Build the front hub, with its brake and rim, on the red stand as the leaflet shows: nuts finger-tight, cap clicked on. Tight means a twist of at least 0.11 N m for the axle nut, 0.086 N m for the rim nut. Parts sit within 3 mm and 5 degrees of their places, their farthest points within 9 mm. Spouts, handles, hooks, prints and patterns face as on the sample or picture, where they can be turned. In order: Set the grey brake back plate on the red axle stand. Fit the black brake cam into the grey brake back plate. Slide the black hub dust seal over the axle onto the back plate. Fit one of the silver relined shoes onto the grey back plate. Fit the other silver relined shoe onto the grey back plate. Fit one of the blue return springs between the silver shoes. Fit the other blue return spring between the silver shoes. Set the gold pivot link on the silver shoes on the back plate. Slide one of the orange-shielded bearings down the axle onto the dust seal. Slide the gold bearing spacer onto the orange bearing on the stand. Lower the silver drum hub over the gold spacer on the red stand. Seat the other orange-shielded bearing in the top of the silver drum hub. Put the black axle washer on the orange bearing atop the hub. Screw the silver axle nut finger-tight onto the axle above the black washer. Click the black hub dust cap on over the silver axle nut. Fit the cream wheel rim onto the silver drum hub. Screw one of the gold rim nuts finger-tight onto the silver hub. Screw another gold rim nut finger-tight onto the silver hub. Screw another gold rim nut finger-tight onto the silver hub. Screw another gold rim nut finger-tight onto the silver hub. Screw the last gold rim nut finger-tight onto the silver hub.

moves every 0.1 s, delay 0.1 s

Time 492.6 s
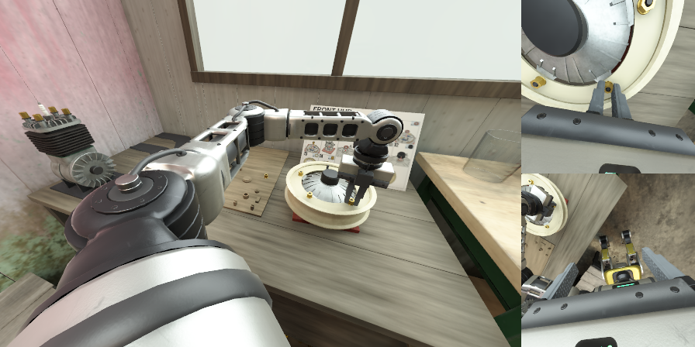C535 R562494271500600501551501414110e545466207 L565588340500600500591500458013e493536350 E560535

Re500501500 L500500501500540500500e501497500
L500500501500550500500
L500500501500551500500
L500500500500552501500
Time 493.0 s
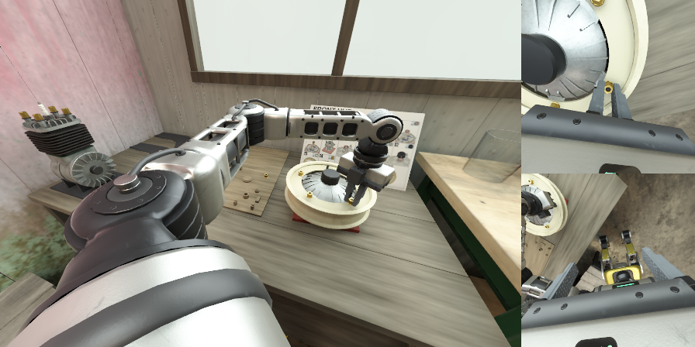C535 R562494271500600501551501414110e545466207 L565588341500600500553500415013e493535350 E560535

L500500500501552501500
L500500500501552500500e500499501
L500500500500552500500
L500500500500552500500
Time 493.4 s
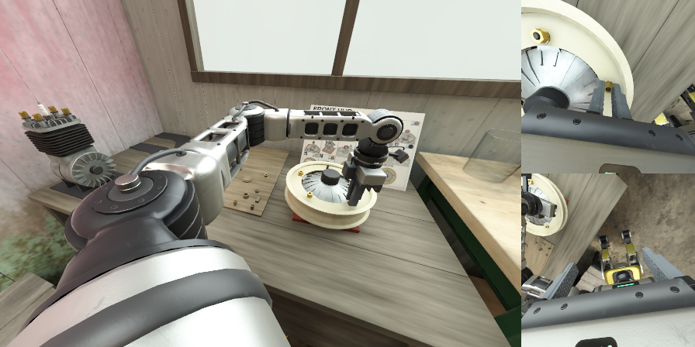C535 R562494271500600501551501414110e545467207 L565588341500600500480500402013e493535349 E560535

L500500500500552500500e500499501
L500500500500552500500
L500500500500552500500
L500500500500552500500
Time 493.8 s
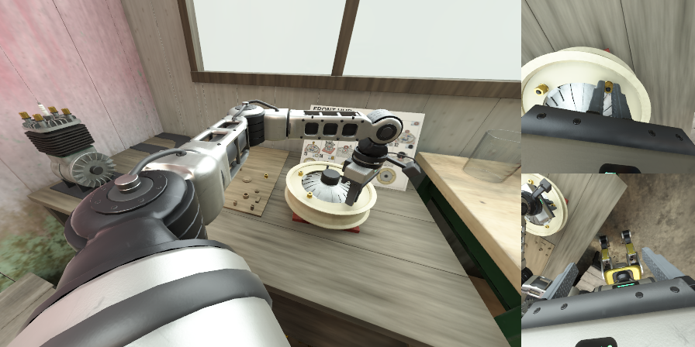C535 R562494271500600501551501414110e545466207 L565588341500600500418500443013e493535350 E560535

L500500500500552500500e500499501
L500500500501552500500
L500500500501552500500
L500500500500552500500
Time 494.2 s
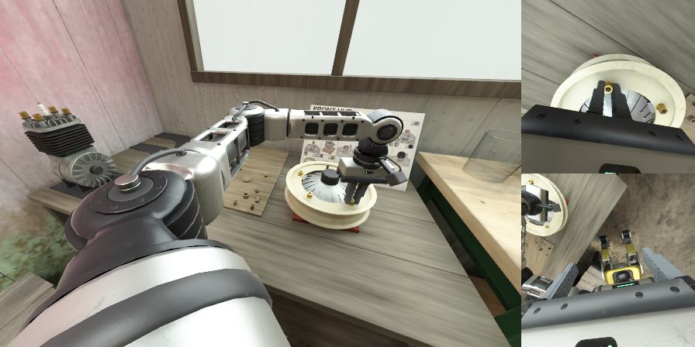C535 R562494271500600501551501414110e545466207 L565588341500600500401500516013e493535349 E560535

L500500500500552500500e500498501
L500500500500552500500
L499500500500552500500
L499500500500552500500
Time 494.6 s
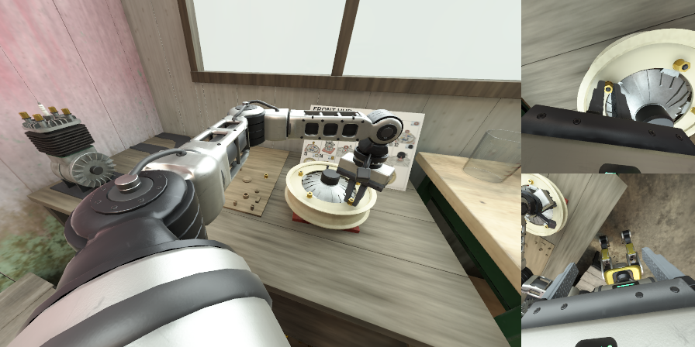C535 R562494271500600501551501414110e545466207 L565588341500600500439500579013e493535349 E560535

L499500500500549500500e500499501
L500500500500531500500
L500500500500512500500
hold
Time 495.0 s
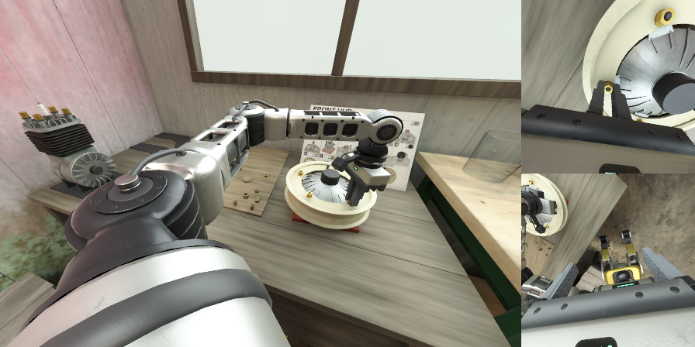C535 R562494271500600501551501414110e545466207 L565588341500600500491500600013e493535350 E560535

hold
L500500500500499500510
L500500500500499500508
hold
hold
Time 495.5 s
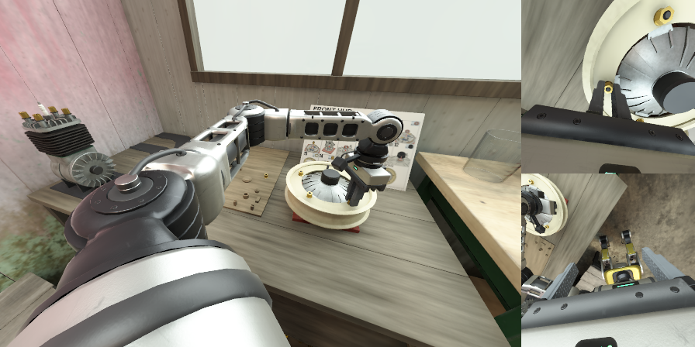C535 R562494271500600501551501414110e545466207 L565588341500600500491500600013e493535350 E560535

hold
hold
L500500500500497500500
L500500500500477500500
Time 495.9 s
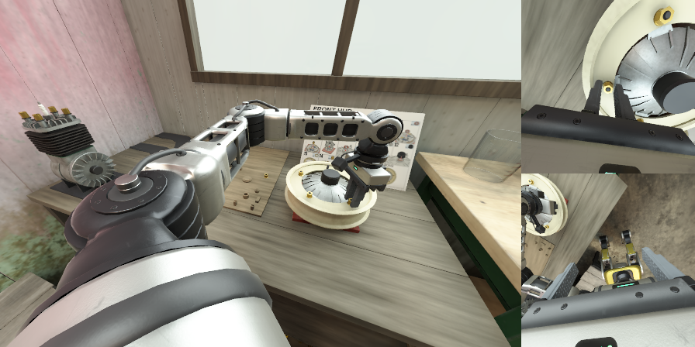C535 R562494271500600501551501414110e545466207 L565588341500600500491500600021e493535349 E560535

L500500500500456500500
L500500500500445500500e500499501
L500500500500443500500
L500500500500443500500
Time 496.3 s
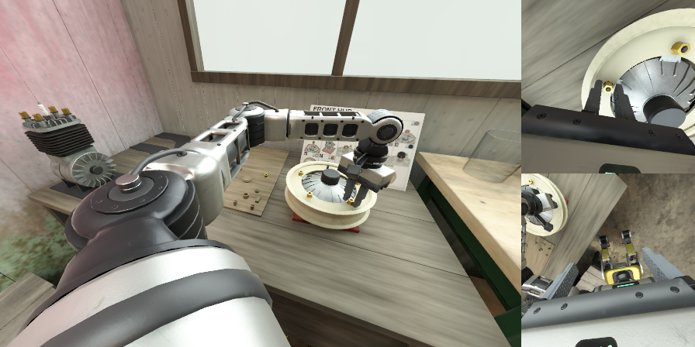C535 R562494271500600501551501414110e545466207 L565588341500600500442500581021e493536349 E560535

L500500500500443500500e500499501
L500500500500443500500
L500500500500443500500
L500500500500442500500e500500501
